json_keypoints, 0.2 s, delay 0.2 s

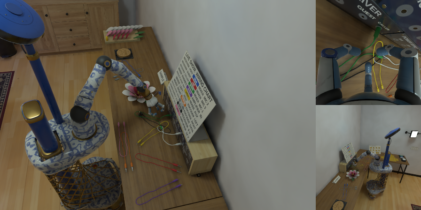R 606 -42 74, 36 -43 -83, -40 -87 28, 40, tips 0 -28 132, 25 14 133, -25 14 133. Base. Camera -64 -997 1430, 38 56 -74, 86 -52 5
{"arm": {"points": [562.8, 10.3, 173.2, 618.0, -15.3, 65.5, 593.6, -68.0, 82.5], "thumb": [0.0, -27.9, 132.4], "index": [24.6, 14.5, 132.6], "middle": [-24.6, 13.9, 132.7]}, "base": [0.0, 0.0, 0.000]}

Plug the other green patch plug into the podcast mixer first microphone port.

{"arm": {"points": [558.5, 1.8, 170.8, 615.3, -20.7, 64.4, 600.8, -67.5, 78.8], "thumb": [0.0, -23.5, 131.4], "index": [19.3, 11.1, 130.6], "middle": [-19.1, 10.8, 130.7]}, "base": [0.1, 0.0, 0.000]}
